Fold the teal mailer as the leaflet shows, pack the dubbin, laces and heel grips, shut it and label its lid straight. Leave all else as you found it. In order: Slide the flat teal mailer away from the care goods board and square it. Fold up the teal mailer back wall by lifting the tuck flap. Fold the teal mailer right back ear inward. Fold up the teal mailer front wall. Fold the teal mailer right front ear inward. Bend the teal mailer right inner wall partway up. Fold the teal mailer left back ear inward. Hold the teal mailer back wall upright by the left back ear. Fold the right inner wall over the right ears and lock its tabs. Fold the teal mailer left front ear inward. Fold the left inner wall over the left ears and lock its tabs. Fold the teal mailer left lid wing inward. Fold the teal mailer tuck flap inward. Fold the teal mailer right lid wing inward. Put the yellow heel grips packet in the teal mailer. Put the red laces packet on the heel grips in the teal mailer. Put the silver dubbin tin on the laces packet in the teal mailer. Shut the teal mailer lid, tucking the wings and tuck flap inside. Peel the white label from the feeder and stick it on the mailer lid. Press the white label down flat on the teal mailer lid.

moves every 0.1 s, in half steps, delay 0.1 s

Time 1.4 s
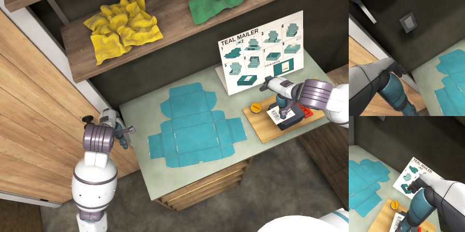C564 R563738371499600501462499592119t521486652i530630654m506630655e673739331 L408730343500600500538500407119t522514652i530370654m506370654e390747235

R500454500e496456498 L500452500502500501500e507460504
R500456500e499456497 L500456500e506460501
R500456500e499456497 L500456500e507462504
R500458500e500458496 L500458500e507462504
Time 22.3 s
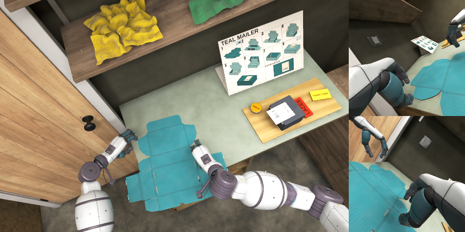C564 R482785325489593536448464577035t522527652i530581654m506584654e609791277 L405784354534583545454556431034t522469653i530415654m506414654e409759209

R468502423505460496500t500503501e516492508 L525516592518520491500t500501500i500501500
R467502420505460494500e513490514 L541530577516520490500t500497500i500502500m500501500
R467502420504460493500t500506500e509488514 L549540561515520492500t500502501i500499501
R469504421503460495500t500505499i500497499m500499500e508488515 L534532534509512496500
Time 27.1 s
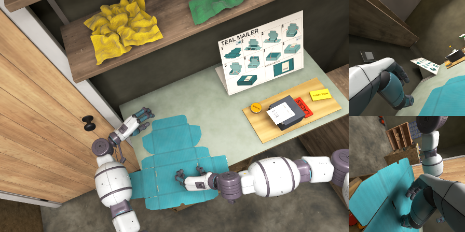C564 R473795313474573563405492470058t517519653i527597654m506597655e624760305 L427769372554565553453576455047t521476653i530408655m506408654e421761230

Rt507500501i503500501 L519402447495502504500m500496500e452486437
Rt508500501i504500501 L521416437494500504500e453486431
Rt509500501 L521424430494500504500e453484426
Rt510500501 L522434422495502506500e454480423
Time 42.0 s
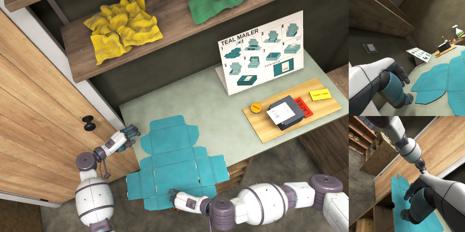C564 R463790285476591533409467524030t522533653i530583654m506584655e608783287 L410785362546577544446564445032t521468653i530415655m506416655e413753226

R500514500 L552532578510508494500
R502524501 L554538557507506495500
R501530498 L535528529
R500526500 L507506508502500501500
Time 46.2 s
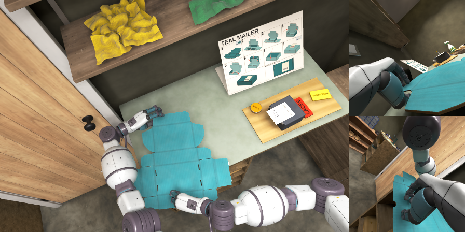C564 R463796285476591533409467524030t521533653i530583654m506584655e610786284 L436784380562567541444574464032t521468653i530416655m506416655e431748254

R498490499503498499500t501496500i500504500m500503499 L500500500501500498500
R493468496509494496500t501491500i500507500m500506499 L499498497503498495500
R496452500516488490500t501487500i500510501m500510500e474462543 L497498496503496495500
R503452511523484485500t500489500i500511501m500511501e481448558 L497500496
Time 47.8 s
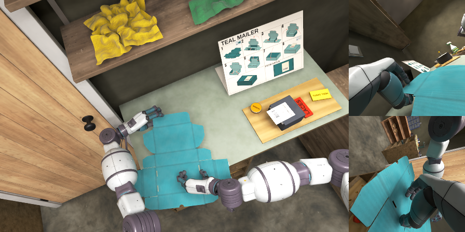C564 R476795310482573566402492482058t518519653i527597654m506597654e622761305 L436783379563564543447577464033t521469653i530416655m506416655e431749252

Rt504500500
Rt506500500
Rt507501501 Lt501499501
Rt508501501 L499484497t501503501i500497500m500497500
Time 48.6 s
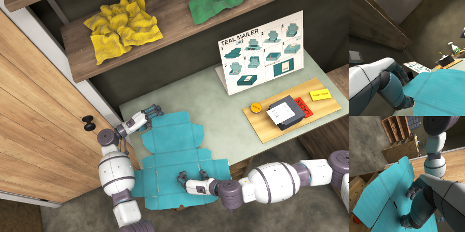C564 R476795310482573566402492482058t517518653i527597654m506597654e623762304 L438770374562565545447576462054t520481654i530406655m506406655e424755240

Rt511502501 L513400448495498504500e439494421
Rt512502501i506501501 L512404441495500504500e442486425
Rt512502501i506501501 L512414432495500504500t501499500e448484426
Rt512502501 L510424424495500504500t501496500e450480422
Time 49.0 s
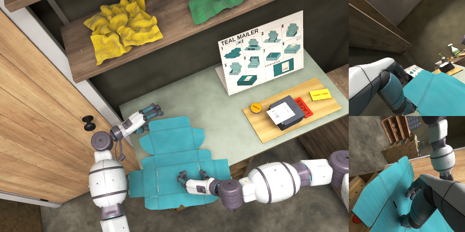C564 R476794310482573566402492482058t519518653i529597655m506597654e623762305 L440751362558569543444572460066t522489653i530403655m506403655e412753224

Rt512502501i506501501 L512438416495500506500t501494500e451478416
Rt512502500 L513448410494502508500t501493500e450474414
Rt512502500 L515458406490502511500t501493500e451466412
Rt512502500 L515466404489500512500t501494500e451456412
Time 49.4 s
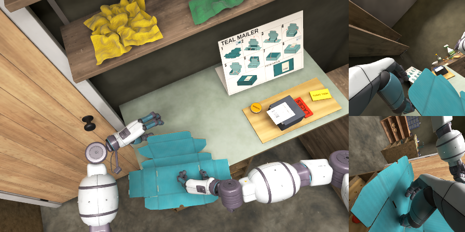C564 R476794311481572566402491482058t520518653i530597655m506597654e623762305 L443740343553575540439566456060t522484653i530403655m506403655e401747206

Rt513502500 L515478402488500514500t501495501
L515496397486502515500
R500530500t513502500i505501500 L514506399486502515500t500498501
L516514400486500515500t500499500e469440403
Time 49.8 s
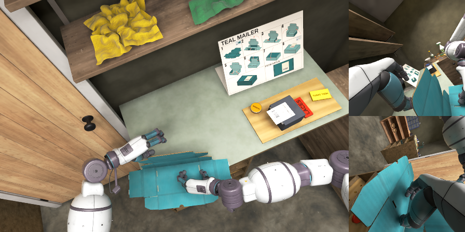C564 R476794311481572566402491482058t520518653i530597655m506597654e623762305 L446738322544583533432555451056t522479654i530403655m506403655e393738187

Rt513503500 L516526400487500516500e473434400
Ri504501500 L515534402488502514500t500501500e478432403
L512544412487502511500t500502500
L508542432487502511500t500503500
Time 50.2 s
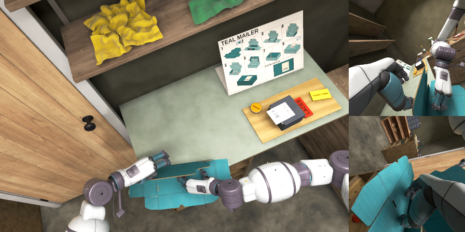C564 R476794311482572567402492482058t521519653i530598654m506597654e623762305 L450746299534591525427542447056t522479654i530403655m506403655e389724167

L497514492495502506500
Rt514502501 L485480555502502496500
Ri503500501 L478460599505502491500t500502500
L477462610503502490500e517556612
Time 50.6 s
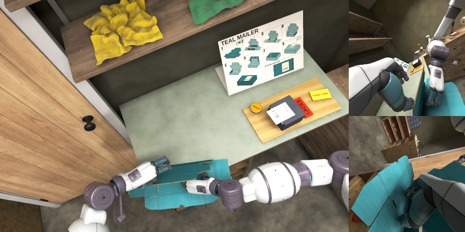C564 R476794311482572567402492482058t521519653i530598654m506597654e622762305 L448742306535590525426543448057t521481653i530403655m506403655e390729174

Ri503500501 L477470610504502493500t500502500
Rt514502500 L478478608505500494500t500502499
Ri503500500 L478492608505500494500
L476506612506500492500e533528602
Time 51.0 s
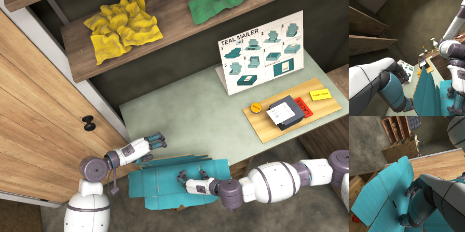C564 R476794311482572567402492482058t521519654i530597655m506597654e622762305 L445737328540588527428548450059t521482653i530403655m506403655e395737197

L476520612506500492500t500499500e536524600
L474530608505500494500t500499501e538520596
Rt515502499 L463538598505500496500e537516586
R503524499t509503500i502499500m500499500 L449544582505500496500e534508574
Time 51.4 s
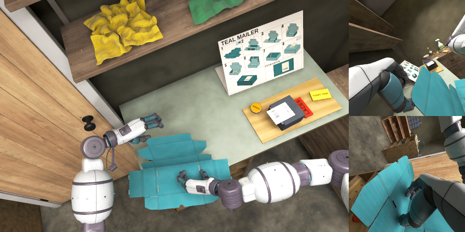C564 R476794311482572567402492482058t521519653i530598654m506597654e622762305 L440741349545584529430554453059t521482653i530403655m506403655e402741217

R514494491t503505500i500495500m500496500 L425542554502500501500e521496551
R526458484494502499500t501505500i500495500 L405536523499500506500e507482530
R535450489488508505500t499504500m500495500 L397530490496504512500e494472515
R538462500479516514500t498502500m500499500 L404520464496510516500e488464505
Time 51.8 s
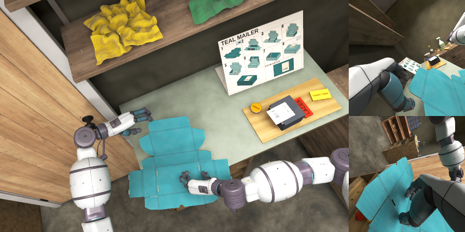C564 R480788309482575564402491484049t522524653i530594654m506593654e626759306 L423749355544585528428552454058t521482653i530403655m506403655e405738226

R542492506471522517500t500512498i500492499m500497499 L415524443493514519500e484468492
R543498513468524518500t500501500i500498500m500499500 L425528432492516520500e479472480
R542498515470522518500t500504500i500497500m500498500 L448536422491518522500e475484460
R542500515470522518500t499495501i500502501m500500501 L478546412491520522500e473496443
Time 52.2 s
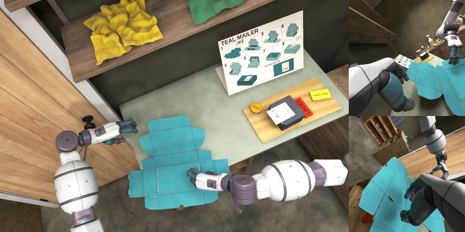C564 R489787311481584550403477502041t522529653i530590654m506591654e637762301 L407754342535592521417540461058t521482653i530403655m506403655e401733222

R541502512471522517500 L512556407491520522500
R543502513473522518500 L532558411492518520500
R544504516473522518500e556508466 L547566418491518518500
R545506517471522517500t500499500e556506466 L554572426491518518500
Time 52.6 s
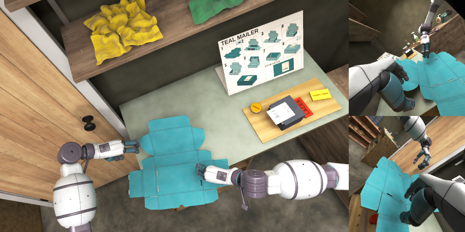C564 R497787313477591535408468522045t521526653i530591655m506591655e648765294 L411766324523597512408525470058t521482653i530403655m506403655e396735207

R546504519470522518500e554504465 L566574442491518518500
R547506518470522518500e555508463 L577574454491518518500
R543504518473522518500e550506465 L590566470492518516500
R538504517473522518500e542506466 L594562479492516516500
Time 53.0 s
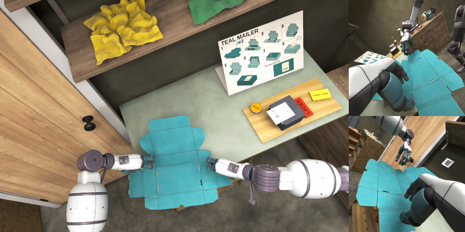C564 R506788316469593520418463543045t521525653i530591655m506591655e659766287 L426780313511599505403511481058t521482653i530403655m506403655e396738200

R530504520471524517500 L579564487493514514500
R523504521471522517500 L556568491494514512500
R512504524471522517500 L530560495
R507506526473522518500 L510546498499504502500
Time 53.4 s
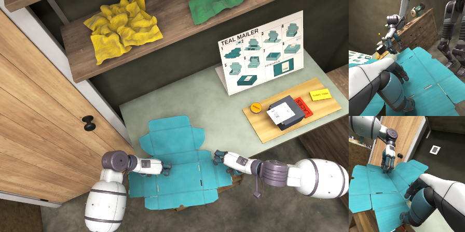C564 R511788320459591505432466565045t521525653i530591655m506591655e664767281 L438793311502600500401502489058t521481653i530403655m506403655e398743202

R501508528470522518500 L500540500
R501506532472522519500 L500536500500500500500e503506499
R500508538471522517500 L501534498
R495510545471522517500
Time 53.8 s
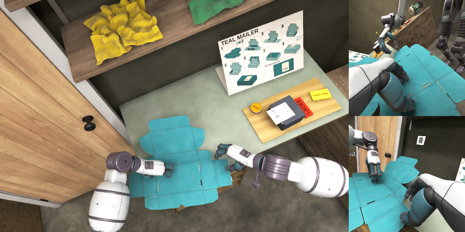C564 R511789326447585494447473581045t521525653i530591655m506591655e664771277 L438795311500600501401501489059t521483653i530404654m506403655e399743203

R490512549471522517500
R489510548473522518500 Lt500498500m500499500
R492506534483516511500
Lt500498500
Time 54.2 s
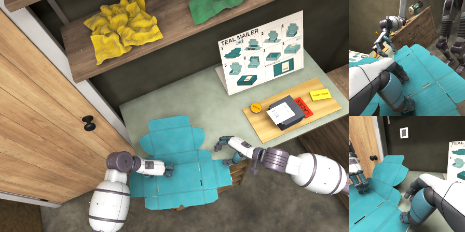C564 R510790333438578488460482590045t521525653i530591655m506591655e660776275 L438795311501600501401501489059t521482653i530403654m506403654e399743203

Li500499501
Lt500497500
R495502504 Lm500499500
R481512515
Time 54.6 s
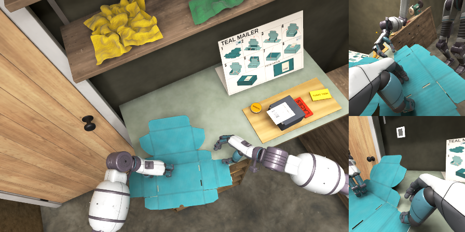C564 R509790333438578489461481590045t521525653i530591655m506591655e660777275 L438795311501600501401501489059t521482653i530403655m506402654e399743203

R465522525e468508515
R451520513e455516513 Lm500501500
R450510492e456522502 Lt501496500i501498500
R466502465e473524486 Lt500496501
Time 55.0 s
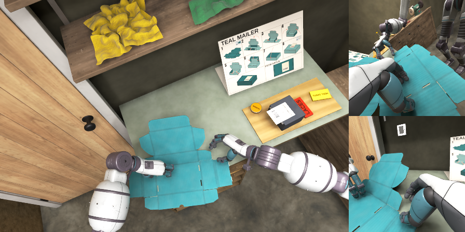C564 R501793334438578489460482590045t521526653i530591655m506591655e652779277 L438795311501600500401501489059t521482653i530403655m506403654e399743203

R486500448501502498500t500501500i500498500m500498500e492522476
R488490440501510489500t500504500i500499500m500495500
R477478445504520479500t500508500m500492500
R459470457506526471500t500511500m500490500 Lm500499500
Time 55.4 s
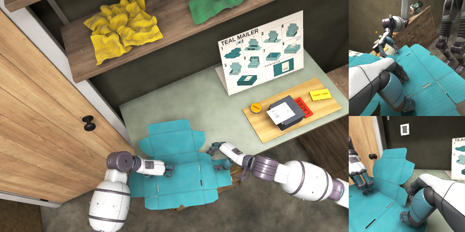C564 R499791323442582494466483592039t521529653i530591655m506587655e646785272 L438795311500600501401500489059t521482654i530403654m506403654e399743203

R446474465505528469500t500511500m500489500 Li500498501
R435480478505528469500t500509500m500495500e362520528 Lt500496500
R429490488505526469500t500502500m500495500e355508533 Lt500496500
R428500496505526469500t500503500m500497500e352500530
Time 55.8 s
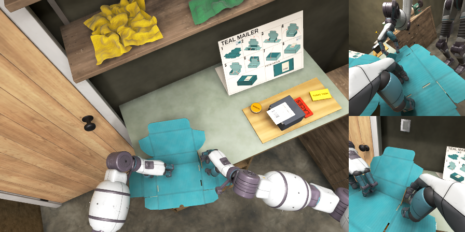C564 R489787318460591506481485597023t521540653i530590655m506577655e621790276 L438795311500600501401500489059t521482654i530403655m506402654e399743203

R427510498505528469500t501506498i500493499m500496499e354494522
R429520506505528469500t502517494i500486497m500494497
R435528512507526470500t503526490i500480495m500491496 Lt500496499
R457526514504516479500t502520492
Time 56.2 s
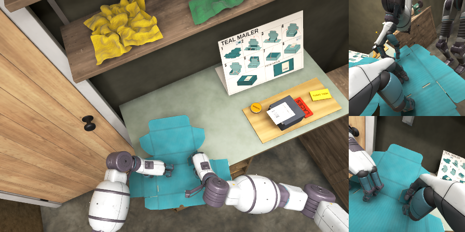C564 R475791319483597516498484599000t524559647i530574651m506568652e594789279 L438795311501600501401501489059t521481653i530403655m506402654e399743203

R477518510503506490500t501511496
R492510512t500502500i500498500m500500501
R498506508t500498502i500500501m500502502
R526488498503488504500t499490503i500505501m500507502
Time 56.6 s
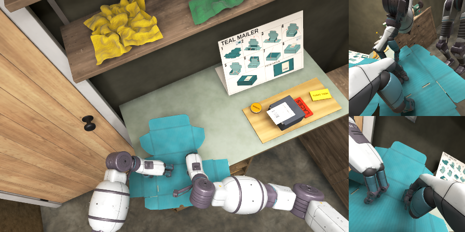C564 R474792320486598517499483599000t523559648i530574652m506568652e590788279 L438795311501600501401501489059t521482653i530403655m506402654e399743203

R560466484507476508500t498474505i500514502m500516502e596500514
R591460489508468511500t498465505i500519502m500522502e640496516
R600468502509466509500t499471503i500517502m500516501e653486513 Lt500496501
R571482505510468498500t500483501m500514500e617478517
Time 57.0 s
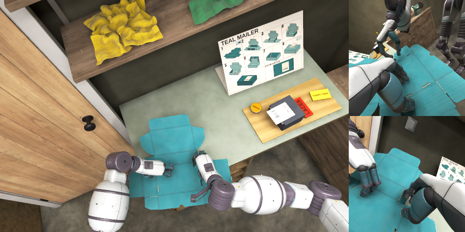C564 R492785318476595519478475594047t521524653i530594655m506589654e613787282 L438795311501600501401501489059t521482653i530403655m506402654e399743203

R532488499512470486500e562470528
R505492491514472478500m500505500e521468533
R496494487513474475500e508468533
R497496485513474475500e503470533
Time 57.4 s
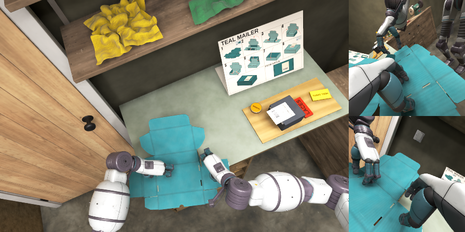C564 R494783316484596524459471587055t521520653i530596655m506596654e621781288 L437795311501600501401501489058t521481653i530402655m506402654e399743203

R496496482514472478500
R494500477514472478500
R492500471514474478500
R489502461511480483500
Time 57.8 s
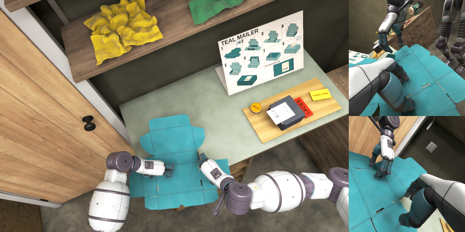C564 R494781311494594533439471574055t521520653i530596655m506596654e621776293 L438795311501600501401501489058t521481653i530403655m506402654e399743203

R488504449506486492500e485500503
R477508432500496504500e472522484 Li501499500
R462510420497508514500e454542463
R453516413496514521500e441558445
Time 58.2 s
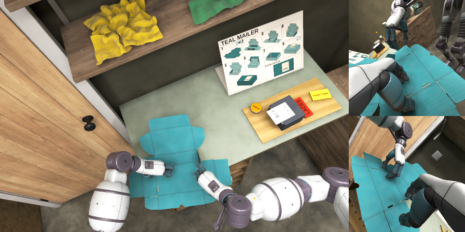C564 R490782298492593535437468571055t521520653i530596655m506596654e616780290 L438795311500600500401500489059t522481654i530403655m506402654e399743203

R449522415498518521500e440558438 Lt500495500i500499500
R452538423498520521500e445558431
R452550435501524521500e454554427
R464560461511522519500e474544437
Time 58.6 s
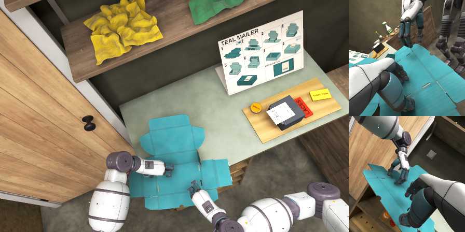C564 R479790280482591537456459580055t521520653i530596655m506596654e604791276 L438795311500600501401500489059t521481653i530402654m506402654e399743203

R474558489520520517500e491528457
R483544520523516512500e500512482
R482522543518512509500e496500500 Li500500501
R486486545509508505500e487492511
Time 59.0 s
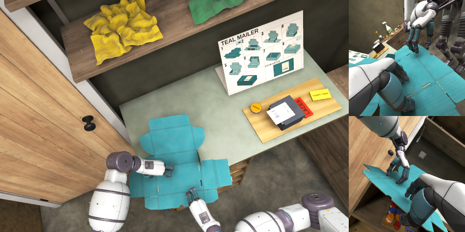C564 R475796285479583551468445577056t522519653i530596655m506596654e603795271 L438795311500600501401500489059t521481653i530402654m506402654e399743203

R492454534502506501500e477490518 Li500501501
R494434533496504498500e470484523 Lt500496499
R493434544495506497500t500507500e471480526
R489448560495506497500t500509500e476478528 Li501500500
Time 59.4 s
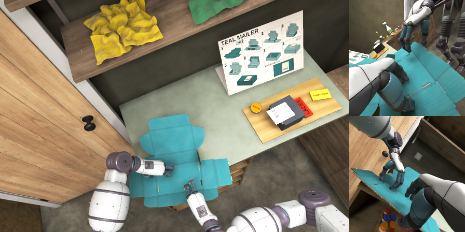C564 R475786290481584551471446579061t521514653i530596655m506596654e598792275 L438795311501600501401501489059t521482653i529403655m506402654e399743203

R488464571495506497500t500510500e485478528 Lt501495500
R491488579495504497500t501512499e495482527
R490506580496504498500t501512499e504486522
R493516566t501513499e508490515
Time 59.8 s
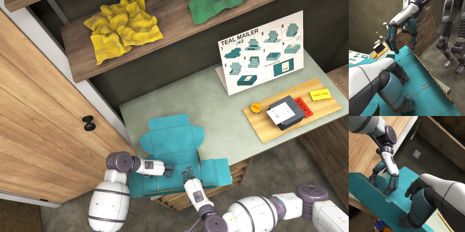C564 R473782303484586548473449582059t521516653i530596655m506596654e596789280 L438795311501600501401501489059t521482653i529403654m506402654e399743203

R495514540498500499500t501513499e509494509
R502502496496490498500e518496505
R510490458495478497500t500509499
R525500439493472496500e550500503
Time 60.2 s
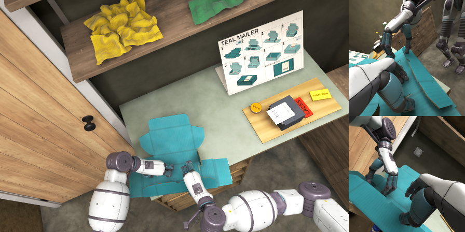C564 R474781303482587545467452581049t522526653i530596655m506596654e599788281 L438795311501600501401501489059t522481653i530402654m506402654e399743203

R539520437491470495500t499502500e572502501 Lt500495501i501501501
R555532454489470495500t499499500e595496504
R562532471489470495500t499497500e609488507
R547522488493478496500t499494501
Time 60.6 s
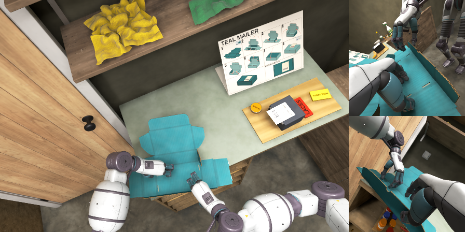C564 R484786293477590536450457575048t522527653i530596655m506596654e616787282 L438795311501600501401501489058t522481654i530403655m506402654e399743203

Rt500493501 Lt499495500
Li501500500
hold
R498504504498500499500
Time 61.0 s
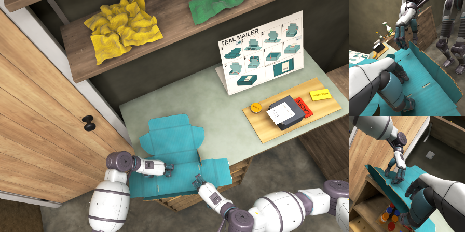C564 R486787292476591534446458573054t521521653i530596655m506596654e621786282 L438795311501600501401501489058t522481654i530402655m506402654e399743203

Lt499495499
R509508505500498500500
R525520508500492500500
R535524520498488499500 Li501501500
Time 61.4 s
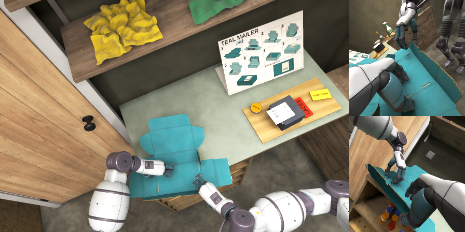C564 R489788292475591533445459572055t522521653i530596655m506596654e625785282 L438795311501600501401501489058t522481653i530402655m506402654e399743203

R524510537496486498500e557466525
R505492552495488497500e529458540
R490482562494492495500e506456546
R477480558491492491500 Lt499494500
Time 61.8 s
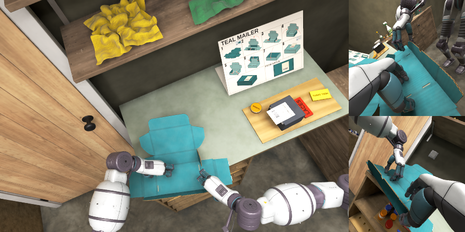C564 R491787302475593528438463569056t523519654i530596655m506596654e632778288 L438795311501600501401501489059t522482653i530402654m506402654e399743203

R459478549491492491500
R443480532488492492500t498502499
R434484511489492490500
R433488490489492490500e423486528
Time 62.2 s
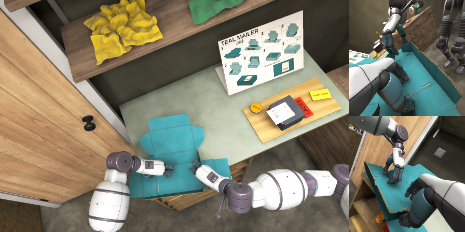C564 R482784307479596521432471567057t520519653i530596655m506596654e621773296 L438795311501600501401501489059t522482653i530403654m506402654e399743203

R437496474491492491500e426490518
R448504471493492492500t501503500e439496509 Lt498494500
R464508475494494495500t502502500e457502500 Li501502501
R487508503496500498500t502502500e486500502
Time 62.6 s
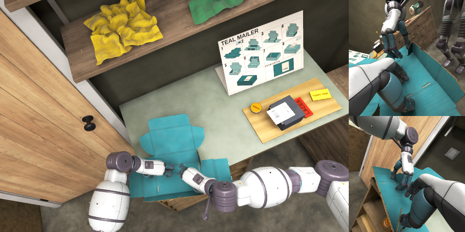C564 R472783301484598515427478565055t520521653i530596655m506596654e609772298 L438795311501600501401501489059t522481653i530402654m506402654e399743203

R515502546501508503500t502501500e521496504
R545498566506514505500t502501501e552496500 Lt498494500
R573496546508518506500t501500501e576502487
R590500508510518507500t500499500e587514475
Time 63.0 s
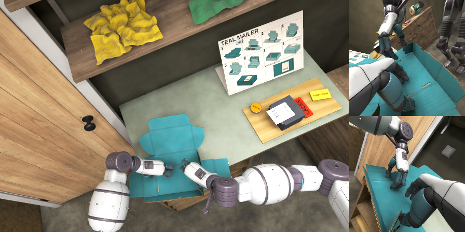C564 R483782310482596520435473571054t522521654i530596655m506596654e617771298 L438795311501600501401501489058t522481653i530403655m506402654e399743203

R595506477510518507500e586522463
R588520460508518506500e579528455
R573536454506518505500e565532448
R552552459504512505500e551532450 L499530497
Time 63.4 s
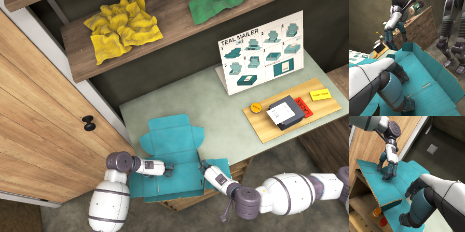C564 R498785303480594527444466576055t521521653i530596655m506596654e634776289 L438795311501600501401501489059t521482653i530403655m506402654e399743203

R528560472502506501500e536526460 L499520497i501501500
R510550494e521512477 L499516497
R501528516e512498495 L500514500
R502512530e511490505 Li500502499
